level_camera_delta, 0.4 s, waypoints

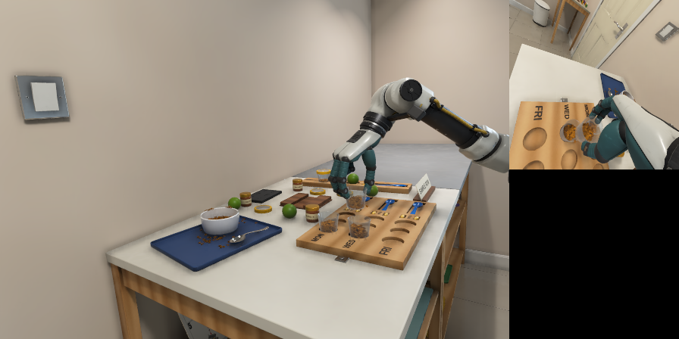R 215 197 703, 0 100 1, -96 0 -28, 41, tips 16 17 124, 24 74 125, 6 73 125, -11 43 56, -22 42 51. Base. Camera 316, -1 18 98, 100 7 0

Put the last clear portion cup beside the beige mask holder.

R559536441499487500486t501512498i499495499m500494498r501499500l500500500 B500500500
